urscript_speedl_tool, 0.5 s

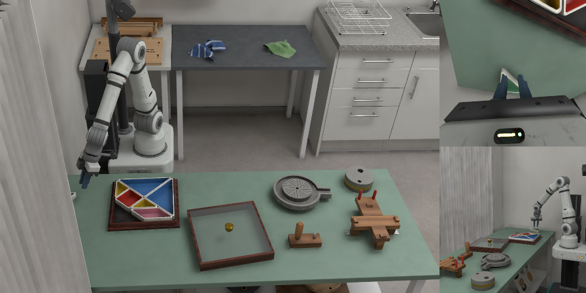R -506 1327 1456, -32 93 -19, 50 0 -86, 22. Base. Camera 1419, 2 61 79, 100 -3 0

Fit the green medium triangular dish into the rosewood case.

speedl(in_tool([-0.114, -0.073, 0.073, 0.16, -0.01, 0.43]), a=5)
rq_move(204)
set_base([0.000, 0.000, 0.000])
